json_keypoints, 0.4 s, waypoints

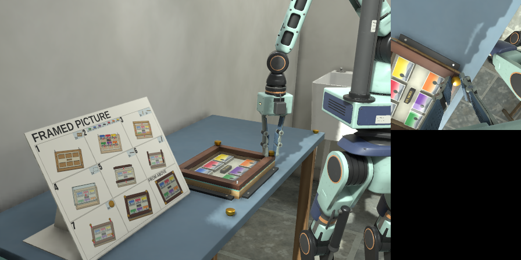R 17 358 62, 0 0 -100, 11 -99 0, 22. Base. Camera -1239 781 516, 95 -13 -29, -13 -99 2
{"arm": {"points": [17.0, 357.6, 182.4, 14.7, 379.0, 62.4, 19.2, 337.2, 62.3]}, "base": [0.0, 0.0, 0.000]}

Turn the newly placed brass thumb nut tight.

{"arm": {"points": [17.2, 358.5, 182.6, 14.4, 384.7, 62.6, 20.1, 332.7, 62.5]}, "base": [-0.1, -0.2, -0.001]}
